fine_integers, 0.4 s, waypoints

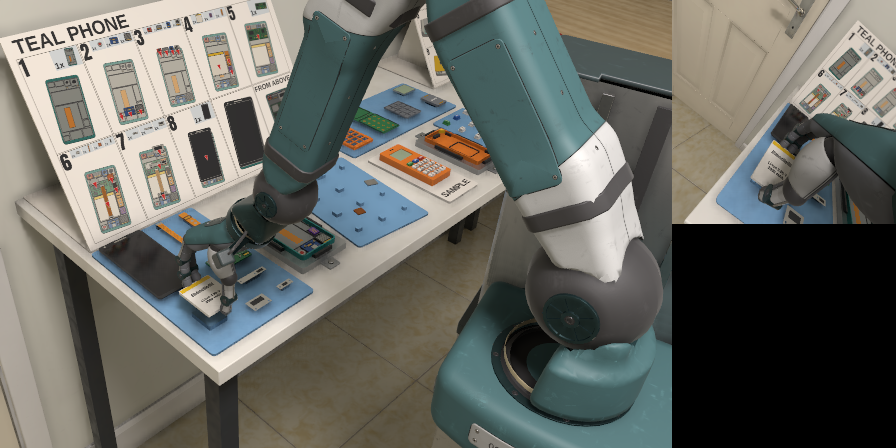R 26 -468 855, 8 -2 -100, -23 -97 0, 61, tips 15 9 124, 21 85 126, 4 85 125. Base. Camera 605 13 1507, -73 -37 -58, -49 87 7
2615,-46772,85460,31082,-3545,1331,6119,1544,873,12447,2079,8468,12563,404,8517,12528,0,0,0

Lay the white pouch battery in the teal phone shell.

2611,-46770,87238,31093,-3543,1335,4648,1607,2232,12376,2042,7494,12533,417,7970,12456,4,0,-2
